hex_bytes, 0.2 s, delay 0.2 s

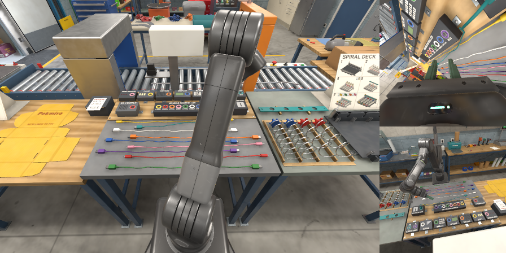R 116 454 676, -69 72 4, 52 53 -67, 28. Base. Head 0 45. Camera 1452, 0 71 71, 100 0 0

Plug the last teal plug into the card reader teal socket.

74276C8CC8297EB630BF3800800800800800
